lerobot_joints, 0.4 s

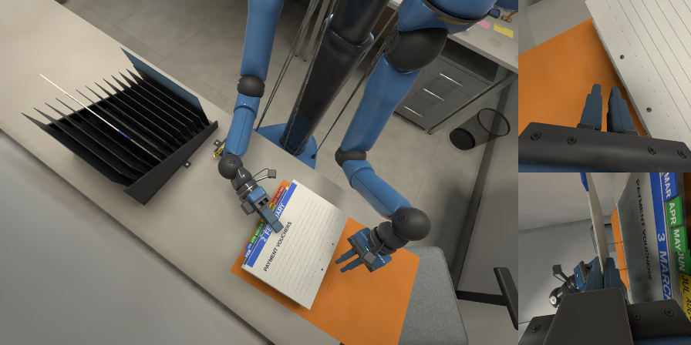R joints -34 23 75 74 -52 14, 520 279 95, 12 99 -12, 3 -12 -99, 6. L joints 47 12 120 25 -107 123, 456 486 81, 54 -1 -84, -33 -92 -20, 13. Torso joints 607. Base. Camera 681 260 760, -34 -19 -92, -69 71 11
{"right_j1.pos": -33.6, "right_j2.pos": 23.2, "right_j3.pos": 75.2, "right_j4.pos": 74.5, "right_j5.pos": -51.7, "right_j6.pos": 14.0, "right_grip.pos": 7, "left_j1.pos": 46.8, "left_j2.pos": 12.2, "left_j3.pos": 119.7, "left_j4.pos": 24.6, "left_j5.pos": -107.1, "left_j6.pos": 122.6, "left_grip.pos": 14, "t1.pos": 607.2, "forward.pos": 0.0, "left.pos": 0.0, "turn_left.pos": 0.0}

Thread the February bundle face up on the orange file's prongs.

{"right_j1.pos": -33.6, "right_j2.pos": 23.3, "right_j3.pos": 68.3, "right_j4.pos": 79.3, "right_j5.pos": -50.2, "right_j6.pos": 5.6, "right_grip.pos": 0, "left_j1.pos": 46.8, "left_j2.pos": 12.2, "left_j3.pos": 119.8, "left_j4.pos": 24.6, "left_j5.pos": -107.1, "left_j6.pos": 122.6, "left_grip.pos": 14, "t1.pos": 607.3, "forward.pos": 0.0, "left.pos": -0.2, "turn_left.pos": 0.0}
